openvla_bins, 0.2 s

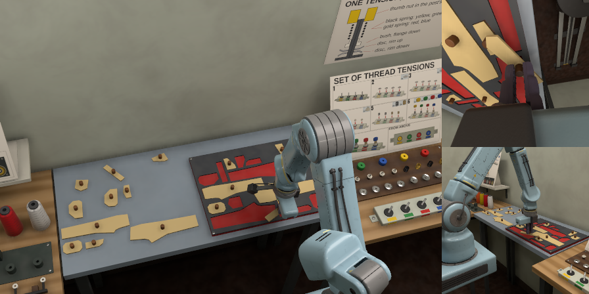R 176 176 1523, -5 62 78, 20 78 -60, 10. Base. Camera 1343, 5 -63 -78

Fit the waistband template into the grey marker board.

154 125 138 125 160 168 2 128 128 128
